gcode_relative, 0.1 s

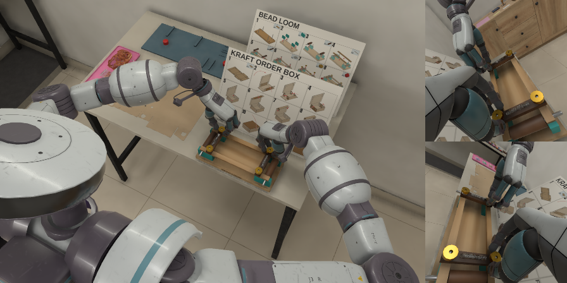R 636 -202 900, 1 0 -100, 40 91 1, 19, tips 20 37 153, 34 76 155, 9 77 154. L 641 -10 901, -1 0 -100, -8 100 0, 19, tips 23 -38 153, 34 -78 155, 9 -76 154. Base. Camera -41 -398 2068, 45 28 -85, 47 -88 -5

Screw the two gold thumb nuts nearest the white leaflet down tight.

T1 G91 G1 X0.0 Y0.0 Z0.0 A0.1 B0.1 C8.3 S24.5
T1 M100 (thumb) 0.0 -2.7 0.4
T1 M100 (index) 0.1 3.2 0.1
T1 M100 (middle) 0.0 2.7 0.1
T2 G91 G1 X-0.3 Y0.1 Z-0.3 A0.1 B0.0 C8.3 S23.6
T2 M100 (thumb) -0.3 2.0 0.1
T2 M100 (index) 0.0 -1.3 0.0
T2 M100 (middle) 0.0 -1.5 0.1
